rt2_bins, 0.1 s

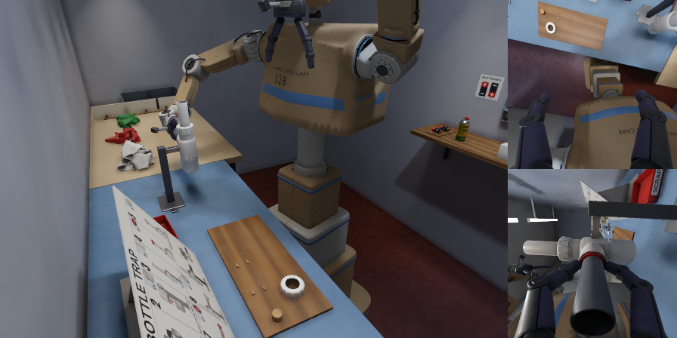R 394 -251 190, 24 97 0, 1 0 -100, 35, tips 0 -26 146, 0 26 146. L 254 125 472, 0 0 -100, 0 -100 0, 126, tips 0 75 146, 0 -74 147. Base. Camera 839 715 592, -55 -70 -46, -78 63 -3

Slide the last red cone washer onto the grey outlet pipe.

0 128 128 128 128 128 128 214 128 124 129 128 132 130 128 128 128 128 128 128 0 128 128 128 128 128 128 128 128 128
